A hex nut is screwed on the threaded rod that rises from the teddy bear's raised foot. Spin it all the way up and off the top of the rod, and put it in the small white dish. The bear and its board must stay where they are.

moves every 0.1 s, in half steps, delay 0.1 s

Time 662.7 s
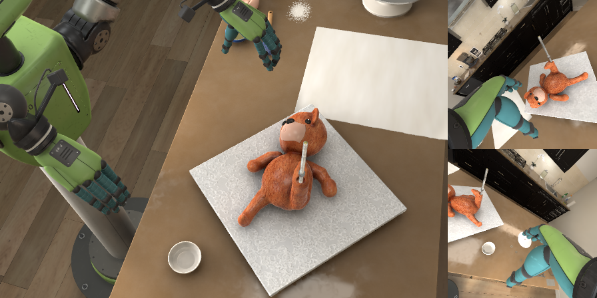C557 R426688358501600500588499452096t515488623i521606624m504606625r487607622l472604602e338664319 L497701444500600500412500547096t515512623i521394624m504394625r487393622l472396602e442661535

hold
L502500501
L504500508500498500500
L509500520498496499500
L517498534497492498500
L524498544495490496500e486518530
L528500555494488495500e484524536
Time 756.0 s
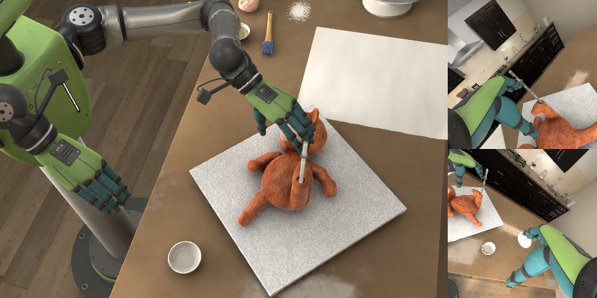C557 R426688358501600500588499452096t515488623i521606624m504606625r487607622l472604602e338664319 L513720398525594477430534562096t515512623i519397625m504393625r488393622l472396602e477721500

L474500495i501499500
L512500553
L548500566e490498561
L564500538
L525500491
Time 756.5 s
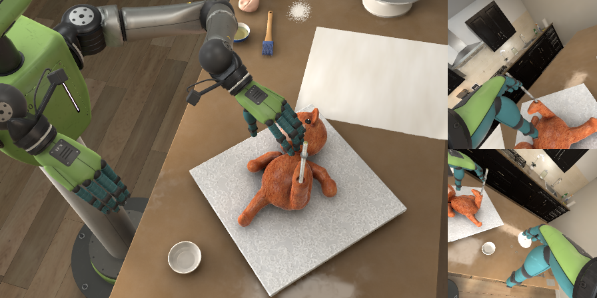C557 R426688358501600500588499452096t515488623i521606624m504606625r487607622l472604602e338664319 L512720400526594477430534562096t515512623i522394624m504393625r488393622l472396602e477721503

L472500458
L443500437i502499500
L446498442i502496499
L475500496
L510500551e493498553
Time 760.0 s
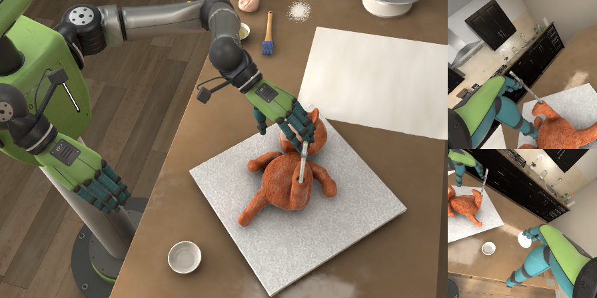C557 R426688358501600500588499452096t515488623i521606624m504606625r487607622l472604602e338664319 L513719398525594477430534562096t515512623i520398625m504393625r488393622l472396602e477721500

L474500495
L510500551
L549500564
L564500538
L525502491
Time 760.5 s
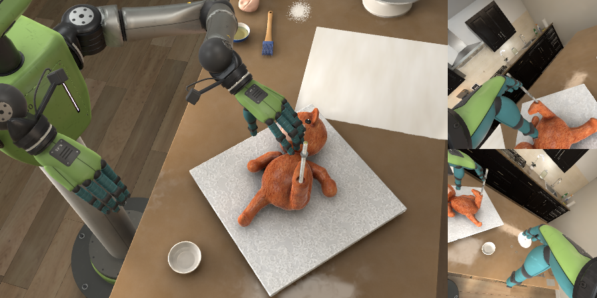C557 R426688358501600500588499452096t515488623i521606624m504606625r487607622l472604602e338664319 L512719400526594477430534562096t515512623i521395624m504393625r488393622l472396602e477721502

L472500458e507492465
L444498438
L448498443
L474502495
L510500551
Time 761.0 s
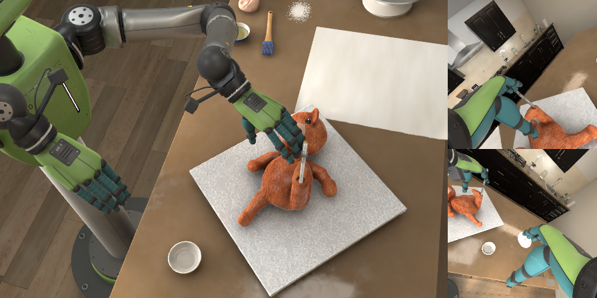C557 R426688358501600500588499452096t515488623i521606624m504606625r487607622l472604602e338664319 L507719391526594477429534562096t515512623i521395624m504394625r487395622l472396602e478721495

L548498566
L567500541
L549502518
hold
hold
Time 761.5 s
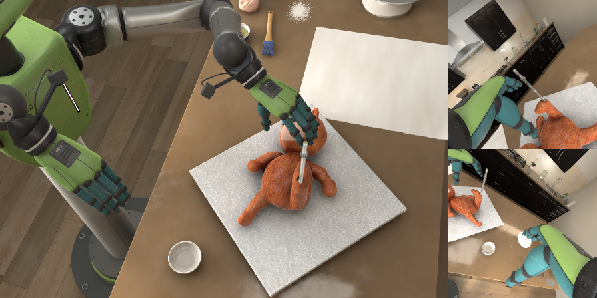C557 R426688358501600500588499452096t515488623i521606624m504606625r487607622l472604602e338664319 L518719402525594477430534563096t515512623i521395624m504393625r488393622l472396602e477721504

hold
L477498474
L454496448e508490458
L442496434
L449498445
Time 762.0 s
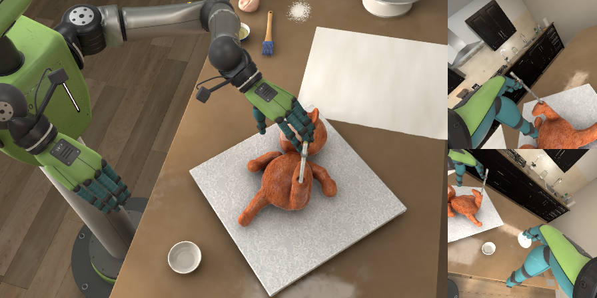C557 R426688358501600500588499452096t515488623i521606624m504606625r487607622l472604602e338664319 L513718397525594477430534562096t515512623i520398625m504394625r488393622l472396602e477721500

L475502496
L512500553
L551498568
L564500538
L526502493
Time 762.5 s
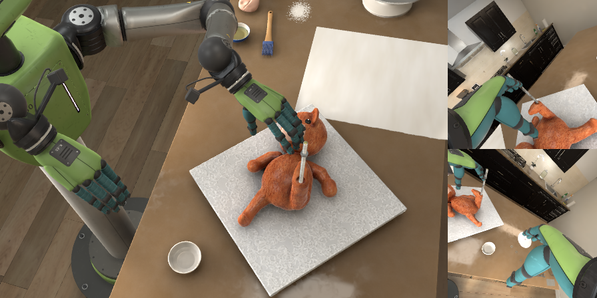C557 R426688358501600500588499452096t515488623i521606624m504606625r487607622l472604602e338664319 L511718400526594477430534562096t515512623i521395624m504393625r488393622l472396602e477721502

L472498458
L444498438e510492449
L446500439i503495498e507490452
L474502495i501498500
L510500551i500499500
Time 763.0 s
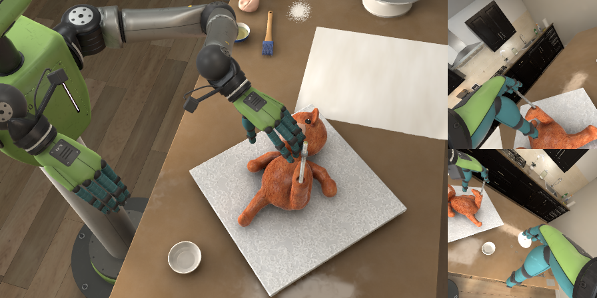C557 R426688358501600500588499452096t515488623i521606624m504606625r487607622l472604602e338664319 L507718391526594477429534562096t515512623i521395625m504394625r487395622l472396602e478720494

L549500567
L564500538
L526500493
L471498456
L443498437
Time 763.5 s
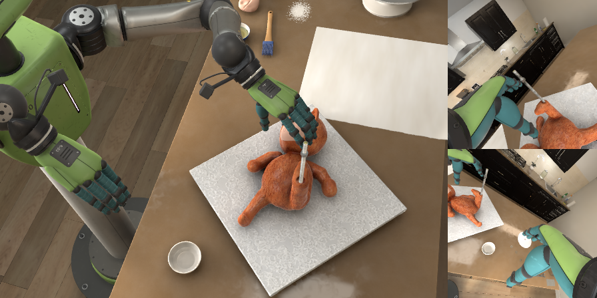C557 R426688358501600500588499452096t515488623i521606624m504606625r487607622l472604602e338664319 L516718400525594477430534563096t515512623i519395624m504393625r488393622l472396602e477721502

L446500439i503495498e507492452
L475502493i501498500
L511500554
L549500567
L564500538
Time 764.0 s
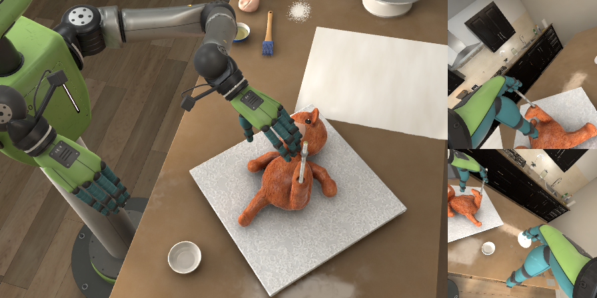C557 R426688357501600500588499452096t515488623i521606624m504606625r487607622l472604602e338664319 L508718396526594477430534562096t515512623i521394624m504393625r488393622l472396602e478720499

L525500491
L472498458
L443498437i502499500
L443500437i503496499e507492452
L472502493i501499500
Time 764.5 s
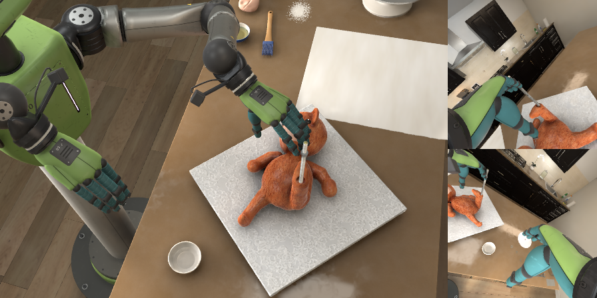C557 R426688358501600500588499452096t515488623i521606624m504606625r487607622l472604602e338664319 L510717395526594477429534562096t515512623i521395624m502398626r488393622l472396602e478721497

L509500553m500499500
L549500564
L564500535
L526500493
L474498459
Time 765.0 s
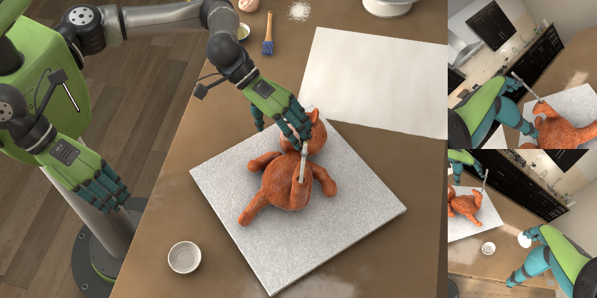C557 R426688358501600500588499452096t515488623i521606624m504606625r487607622l472604602e338664319 L516718401525594477430534563096t515512623i521395624m504393625r488393622l472396602e477721502

L443500437
L441502436i503494498
L473502492i501498499e500494500
L511500554
L548498568
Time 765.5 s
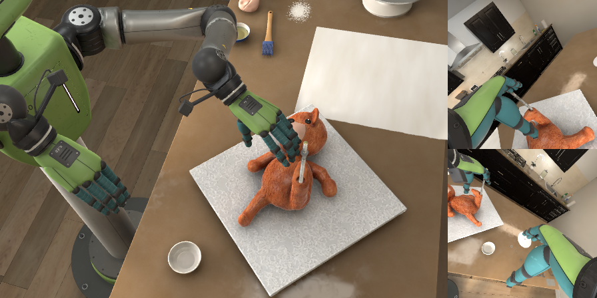C557 R425688357501600500588499452096t515488623i521606624m504606625r487607622l472604602e338664319 L507717392526594477430534563096t515512623i520397625m504394625r488393622l472396602e478720495

L563500537
L527502491i500496499
L472498458
L444496438
L448498443i501495498
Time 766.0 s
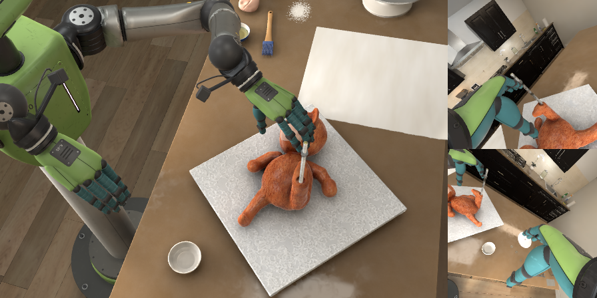C557 R426688358501600500588499452096t515488623i521606624m504606625r487607622l472604602e338664319 L513717397525594477430534563096t515512623i520398626m503394625r488393622l472396602e478720499

L474502495e500496503
L512502553
L549498567i500500501
L563500540
L525502491
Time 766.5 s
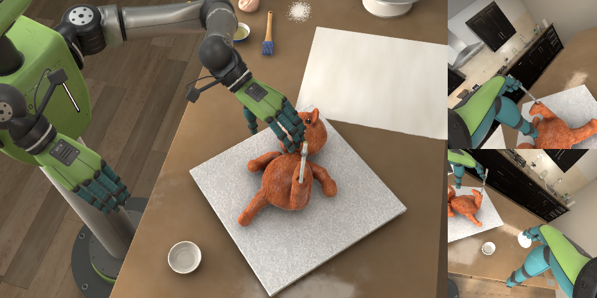C557 R426688358501600500588499452096t515488623i521606624m504606625r487607622l472604602e338664319 L512717400526594477430534562096t515512623i521393624m504394625r488393622l472396602e477720502

L474498456
L444498438
L445498441i503494498
L472502493i501497499e500494500
L510502551i500498499
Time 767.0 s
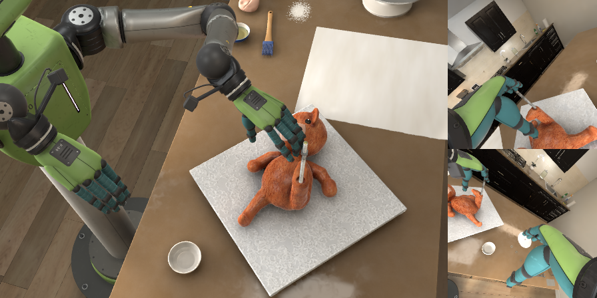C557 R426688358501600500588499452096t515488623i521606624m504606625r487607622l472604602e338664319 L507717391526594477429534562096t515512623i521396625m503394625r487395622l472396602e478720494

L549498567
L564498538
L525502491i500497499
L472500458
L446498439
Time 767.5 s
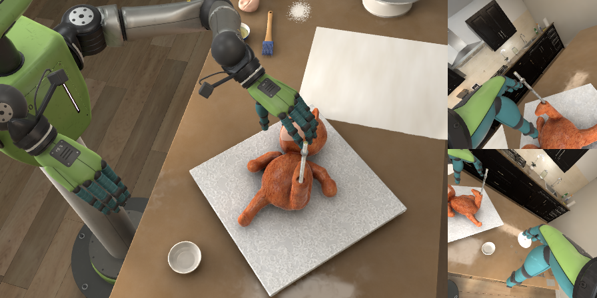C557 R426688358501600500588499452096t515488623i521606624m504606625r487607622l472604602e338664319 L516717400525594477430534563096t515512623i520399626m504393625r488393622l472396602e477720501

L448498443i501495498
L474502495e500496500
L510500551e493498553
L549498567i500497499e490500561
L564500538
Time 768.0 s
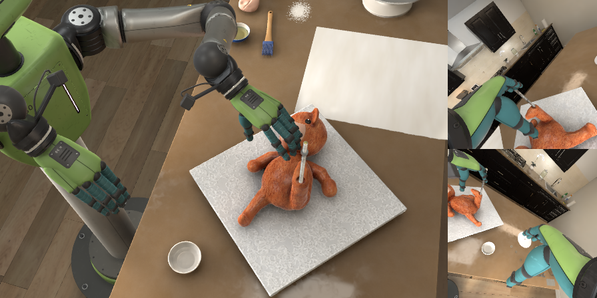C557 R425688357501600500588499452096t515488623i521606624m504606625r487607622l472604602e338664319 L508717396526594477430534562096t515512623i521397625m504394625r488393622l472396602e478720499

L525502491i500497499
L472500458
L444498438
L446498442i503495498
L472502493i501498499
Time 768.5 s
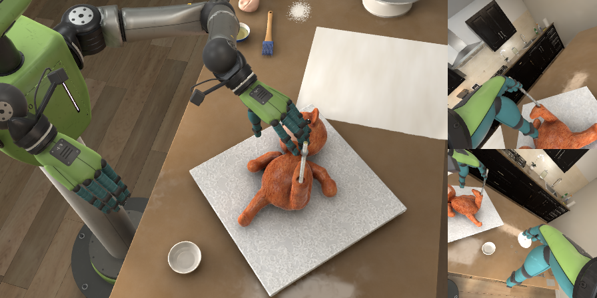C557 R426688358501600500588499452096t515488623i521606624m504606625r487607622l472604602e338664319 L509716393526594477429534562096t515512623i521395625m503396626r486396622l472396602e478720494

L510500551
L550498565
L565500541e494496536
L526500493i500496499
L472498458
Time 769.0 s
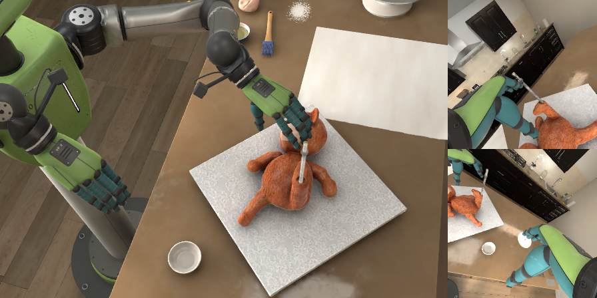C557 R426688358501600500588499452096t515488623i521606624m504606625r487607622l472604602e338664319 L515717401525594477430534563096t515512623i521398625m504394625r488393622l472396602e477720503

L444500438
L448500443i501495498
L475500493
L509500550
L549498567
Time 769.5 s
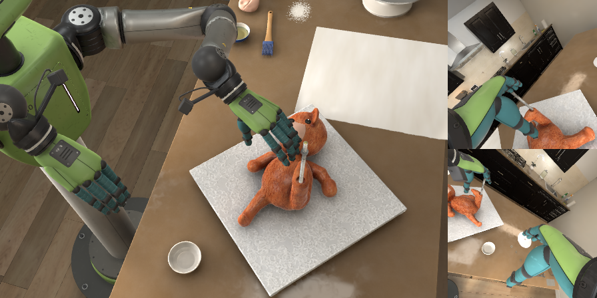C557 R426688357501600500588499452096t515488623i521606624m504606625r487607622l472604602e338664319 L507716392526594478430534563096t515512623i521394624m504394625r488393622l472396602e478720495

L568500543i500500501
L549500518e496496518
L518500506
hold
hold
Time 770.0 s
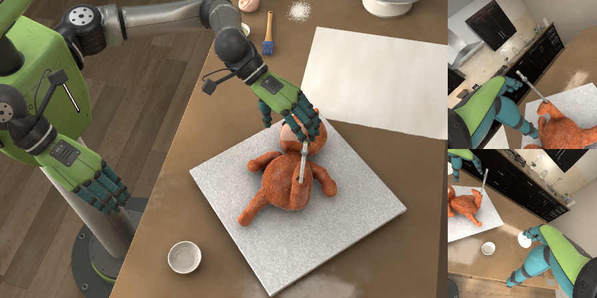C557 R426688358501600500588499452096t515488623i521606624m504606625r487607622l472604602e338664319 L518716402525594477430534563096t515512623i521395624m504393625r488393622l472396602e477720503

hold
hold
L474502475
L451502449
L441500436
L448500446
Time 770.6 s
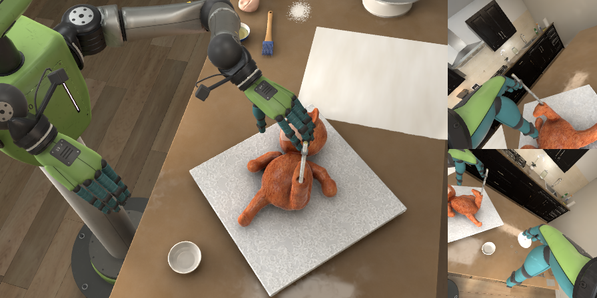C557 R426688358501600500588499452096t515488623i521606624m504606625r487607622l472604602e338664319 L513717397525594477430534562096t515512623i520398625m503394625r488393622l472396602e478720499

L476502499
L512500553e492498555
L550498565
L566500539
L526502493
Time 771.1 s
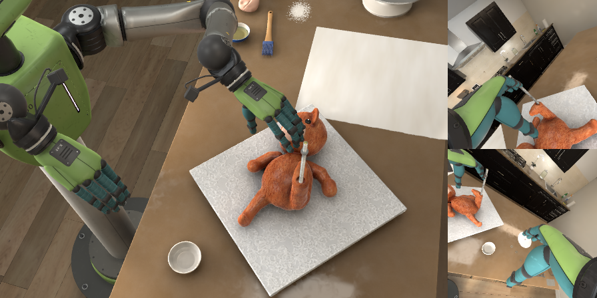C557 R426688358501600500588499452096t515488623i521606624m504606625r487607622l472604602e338664319 L511716400526594477430535562096t515512623i521396625m504394625r488393622l472396602e477720502

L472500458
L444498438i501497499
L448498446i501496499
L475500496
L512500553e492498555
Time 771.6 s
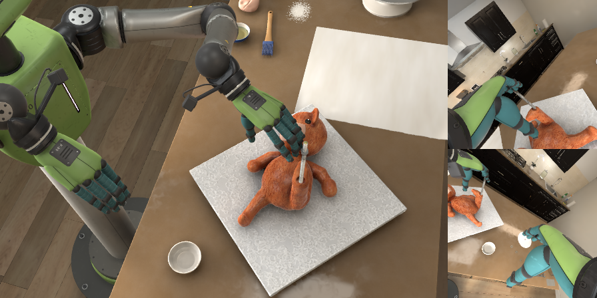C557 R426688358501600500588499452096t515488623i521606624m504606625r487607622l472604602e338664319 L507716391525594477430534562096t515512623i521395624m504394625r487394622l472396602e478720493

L549498567
L563500540
L525502491
L474500456
L444498438
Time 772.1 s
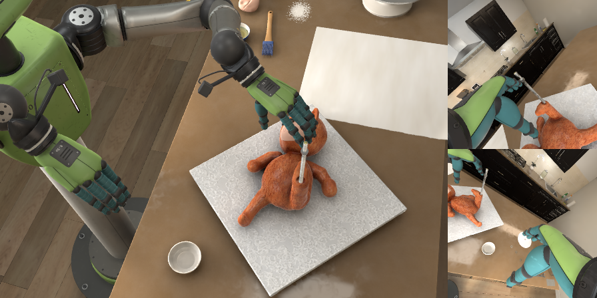C557 R426688358501600500588499452096t515488623i521606624m504606625r487607622l472604602e338664319 L515716400525594477430534562096t515512623i519395624m504393625r488393622l472396602e477720502

L449498445
L475502496
L509500553
L548498566e490498561
L564500538
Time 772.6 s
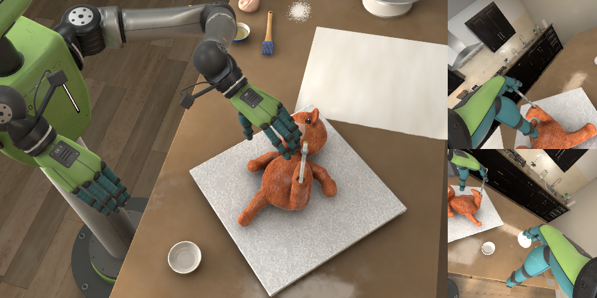C557 R426688357501600500588499452096t515488623i521606624m504606625r487607622l472604602e338664319 L508716397526594477430534562096t515512623i521394624m504394625r488393622l472396602e478720499

L526500493
L474500456
L444500435
L448500443
L476500499
